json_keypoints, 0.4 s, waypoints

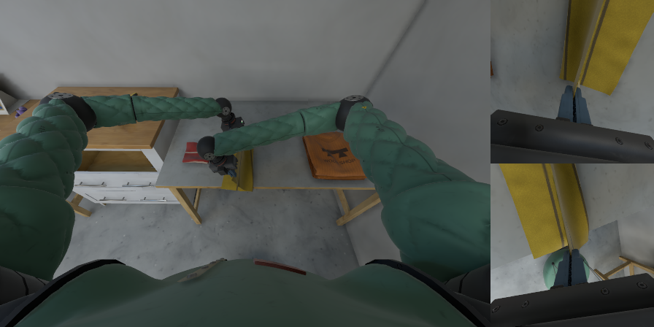R 554 57 914, 5 -37 -93, -7 -93 37, 2. L 793 29 914, 2 -37 -93, 8 93 -37, 2. Base. Head 0 53. Camera 141 2 1552, 60 0 -80, 0 -100 0
{"right": {"points": [547.1, 101.2, 1025.7, 554.4, 66.7, 910.5, 552.8, 46.4, 918.5]}, "left": {"points": [791.4, 74.1, 1024.9, 794.2, 39.5, 909.5, 792.5, 19.3, 917.6]}, "base": [0.0, 0.0, 0.000], "head": [0.000, 0.919]}

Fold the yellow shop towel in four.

{"right": {"points": [551.0, 147.7, 985.5, 555.7, 93.2, 878.2, 554.1, 76.2, 888.6]}, "left": {"points": [796.6, 116.8, 984.6, 796.9, 62.4, 877.2, 795.2, 45.4, 887.6]}, "base": [0.0, -0.1, 0.000], "head": [-0.001, 0.919]}
